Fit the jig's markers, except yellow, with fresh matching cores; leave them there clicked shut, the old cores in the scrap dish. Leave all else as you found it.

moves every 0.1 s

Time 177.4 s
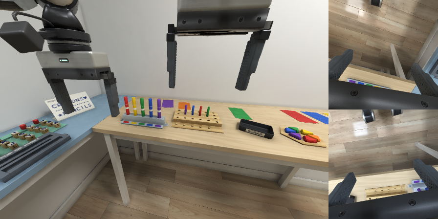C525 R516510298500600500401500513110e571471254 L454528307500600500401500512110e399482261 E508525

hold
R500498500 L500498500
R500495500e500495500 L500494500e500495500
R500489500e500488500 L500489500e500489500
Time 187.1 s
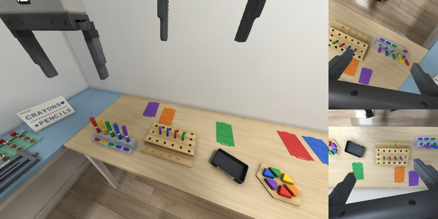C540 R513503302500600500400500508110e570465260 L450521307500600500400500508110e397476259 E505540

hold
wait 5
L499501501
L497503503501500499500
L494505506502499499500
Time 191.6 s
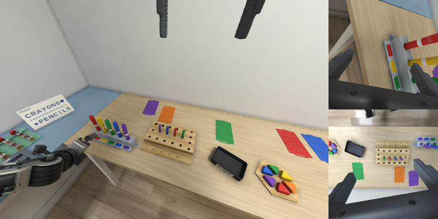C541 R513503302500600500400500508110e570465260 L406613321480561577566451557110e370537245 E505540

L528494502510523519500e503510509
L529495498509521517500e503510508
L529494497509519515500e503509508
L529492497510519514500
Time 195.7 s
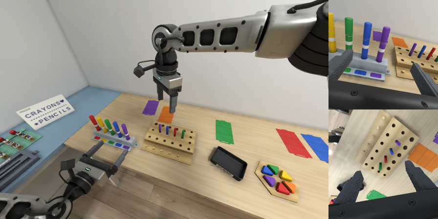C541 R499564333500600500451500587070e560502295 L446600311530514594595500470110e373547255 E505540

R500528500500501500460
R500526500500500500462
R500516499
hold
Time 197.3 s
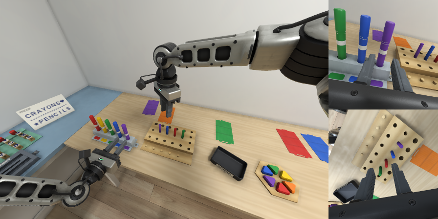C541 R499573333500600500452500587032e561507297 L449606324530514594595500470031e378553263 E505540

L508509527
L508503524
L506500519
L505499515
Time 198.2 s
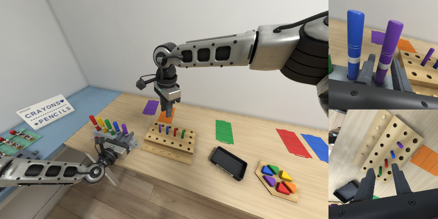C541 R499573333500600500451500587032e561507297 L453608336530514594595500470031e382556269 E505540

L500500500
L500500500500500500500
hold
L500499500
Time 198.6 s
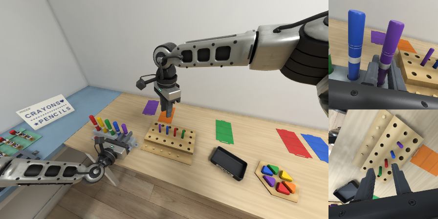C541 R499573333500600500452500587032e561507297 L453608336531514594595500469017e382556269 E505540

L500493500
L500485500e496491500
L500478500e494487498
L499474498e492486494
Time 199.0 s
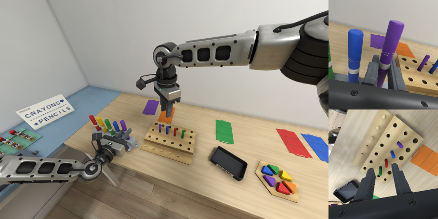C541 R499573333500600500451500587032e561507297 L453601336531514594595500469017e381552268 E505540

L497473489
L499477481500502500500
L518487486501508500500
L539496496501514500500
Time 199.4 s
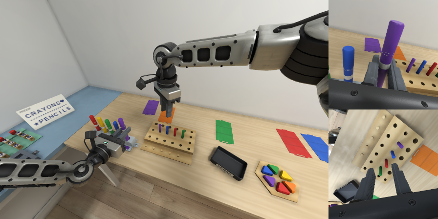C540 R499573333500600500452500587032e561507297 L458593331538514592592500462017e377548264 E505540

L550500504500517500500
L552501506500517500500e518508527
L552500506500517500500e520506528
L551500506500517500500e521505527
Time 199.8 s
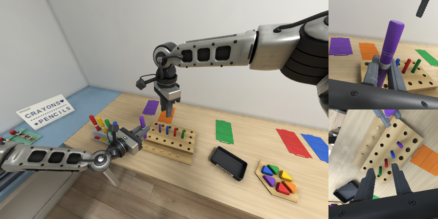C541 R499573333500600500452500587032e561507297 L480593334560513579580500440017e384552275 E505540

L551501506500517500500e523506526
L549501505500517500500e524505525
L542500504500515500500
L532500503499511500500
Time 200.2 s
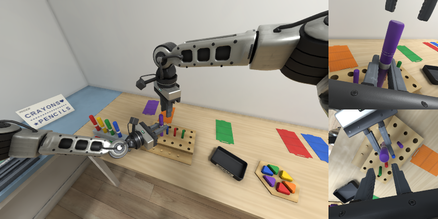C541 R499573333500600500451500587032e561507297 L500594336576513563564500423017e394554285 E505540

L517500501500506500500
L505500500
L500500500500500500500
hold
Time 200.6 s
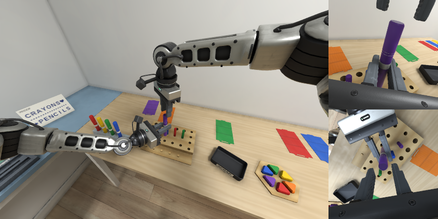C541 R499573333500600500451500587032e561507297 L503594336579513560561500421017e397554288 E505540

hold
R498502500500505500500
R497507499500510500500
R497517499500513500500
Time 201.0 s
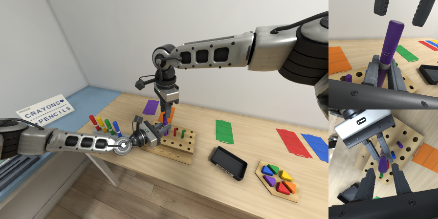C541 R499575333500600500460500592032e560507297 L503594336579513560561500421017e397554288 E505540

R499526500500513500500
R500526500500512500500
R500520500500510500500
R500511500
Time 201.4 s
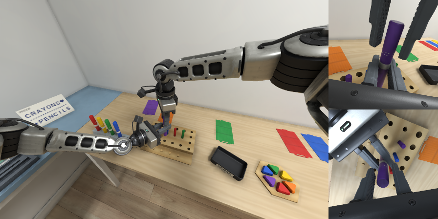C541 R498585333500600500476500597032e559511298 L503594336578513561561500421017e397554288 E505540

hold
hold
hold
hold
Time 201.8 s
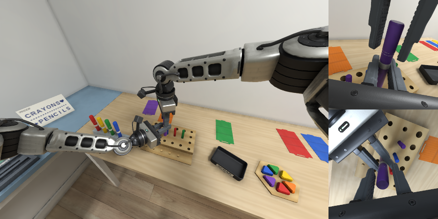C541 R498585333500600500476500597032e559512298 L503594336578513561561500421017e397554288 E505540

R500499500
hold
hold
hold
R500500500500500500468
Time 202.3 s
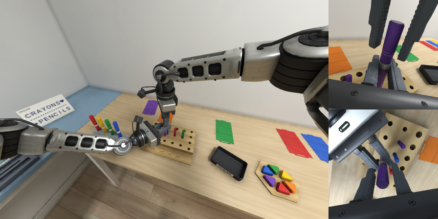C541 R498585333500600500476500597032e559512298 L503594336578513561561500421017e397554288 E505540

hold
hold
hold
R500496500
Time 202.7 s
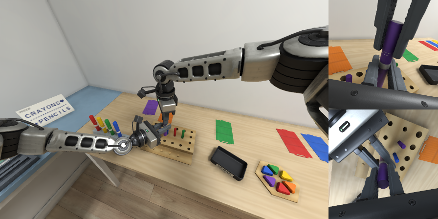C541 R498585333500600500476500597018e559512298 L503594336578513561561500421017e397554288 E505540

R500490500
R500482500
R499474500
R500475499
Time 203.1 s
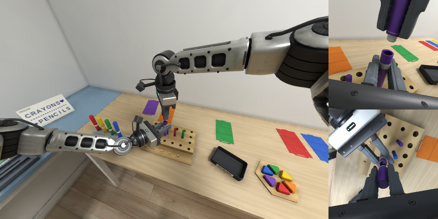C541 R498577333500600500476500597018e560508297 L503594336578513561561500421017e397554288 E505540

R500481500
R500488500
R500495500
hold
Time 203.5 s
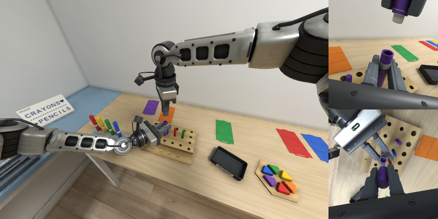C541 R498572333500600500476500597018e560506297 L503594336578513561561500421017e397554288 E505540

hold
L511501494496501499500
R502501500 L523502488491503498500
R511507502500499500500 L534503482488505497500
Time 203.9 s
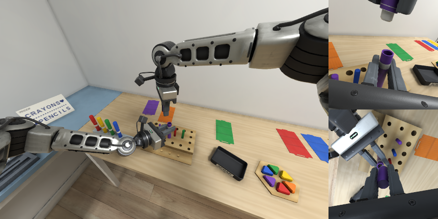C541 R499573333500600500475500597018e560506297 L509594333580517557559492420017e400555290 E505540

R522515503500498500500e517503499 L540504478486506496500
R533522504500496500500e525506498 L543505477485506495500
R539526506500495500500e530510497 L543504477484506495500
R542529506500495500500 L543504476484507496500
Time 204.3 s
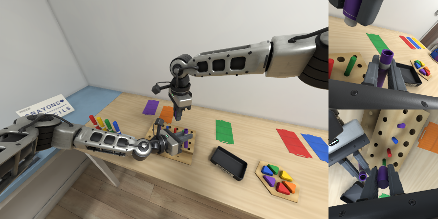C541 R514583335500600500470500595018e570509296 L528596323587522545550469419017e411557296 E505540

R543529506500495500500 L543504476485507496500
R542529506500495500500 L543504476485506496500
R542529506500495500500 L543503477484506496500e535506508
R542529506500494500500 L543503477484506495500e535508505
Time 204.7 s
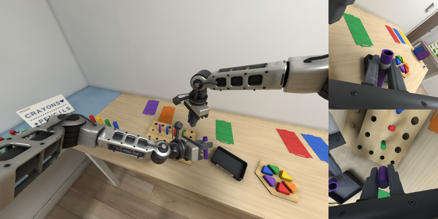C541 R532595338500600500462500593018e582516293 L547598313592525530539448425017e426560300 E505540

R542529506500494500500 L542503476485506495500
R541529506501495500500 L542503476485506496500
R537532505500495500500 L542502477485506496500
R525539504500495500500 L542503476484506495500
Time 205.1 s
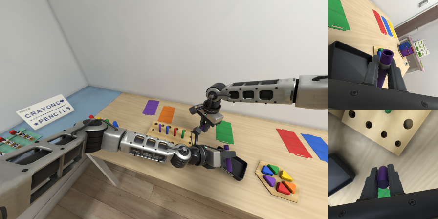C541 R549609340499600500455500589018e591523290 L566599302596524516529429436017e442566300 E505540

R512544502500495499500e496522504 L541503477485506495500
R504534500e494515505 L534502481487505496500
R500520500501499500500 L526500485490504497500
R499511500 L514500492
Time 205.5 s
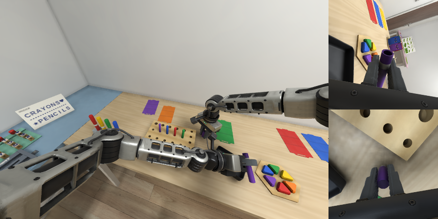C541 R550622340500600500451500587018e590530291 L580599295598520505520417448017e455572295 E505540

R500507500 L504500497499501500500
R500504500
hold
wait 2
R500503500 L500500501
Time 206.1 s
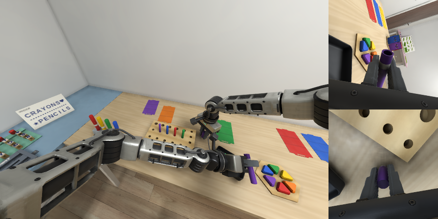C540 R550622341500600501451499587018e590531292 L580599295598521505520417448017e456572295 E505540

L501500502
hold
hold
hold
R500503500500500500514
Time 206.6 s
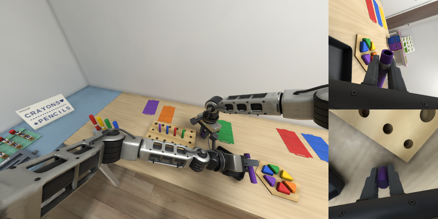C540 R550622341500600500451500587018e590531292 L580599295598521505520417448017e456571295 E505540

hold
hold
L500500500
R500495500 L500500500488497499500
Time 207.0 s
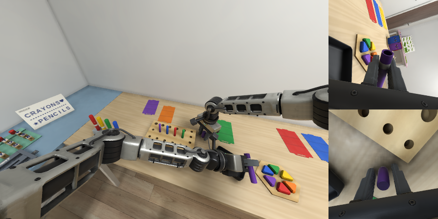C541 R550623340500600500451500587032e589532292 L580599295598521505520416449017e456571295 E505540

R500488500 L500501500466493498500
R500481500 L499501500452490498500
R500475500 L500500500447489498500
R494472503 L500500500447489498500
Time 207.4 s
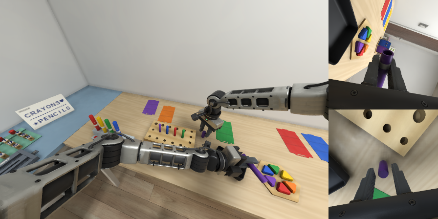C541 R550614340500600501451499587032e591527290 L580599295598521505519404520017e455574292 E505540

R484471510 L500499500447489498500
R472477516 L500500500447489498500
R463486522 L500500500447489497500
R458492523 L500500500459491498500
